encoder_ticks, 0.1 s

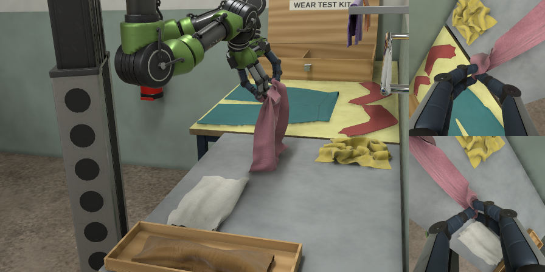R joints -45 -10 117 19 -87 99, 359 34 1031, 41 -10 -91, 47 -83 30, 0, tips 0 -10 144, 12 2 145, -12 2 143. L joints 1 -13 120 15 -115 19, 429 198 1031, 51 -3 -86, -82 -33 -47, 0, tips 0 6 145, 12 -6 147, -12 -6 146. Torso joints 824. Base. Camera 130 -1335 1405, 4 94 -34, 100 -6 -5
1541,1932,3383,2261,1059,3172,0,0,-10,144,12,2,145,-12,2,143,2064,1903,3412,2217,741,2261,0,0,6,145,12,-6,147,-12,-6,146,824,0,0,2048

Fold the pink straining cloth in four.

1537,1924,3334,2324,1100,3204,0,0,9,134,12,-13,137,-12,-6,138,2076,1890,3369,2212,734,2291,0,0,-16,132,12,11,138,-12,10,138,824,0,0,2048
